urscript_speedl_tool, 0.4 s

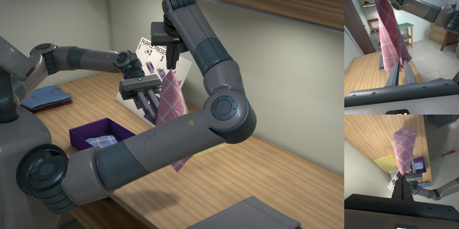R -19 523 1526, -10 80 60, -99 -6 -9, 2. L -67 707 1560, 39 40 -83, -90 0 -43, 17. Base. Camera 1754, -1 41 91, 100 3 0

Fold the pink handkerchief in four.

speedl(in_tool([0.000, 0.000, 0.000, 0.00, 0.00, 0.00]), a=5) # right
rq_move(255) # right
speedl(in_tool([-0.001, -0.008, -0.001, 0.00, 0.00, 0.00]), a=5) # left
rq_move(252) # left
set_base([0.000, 0.000, 0.000])
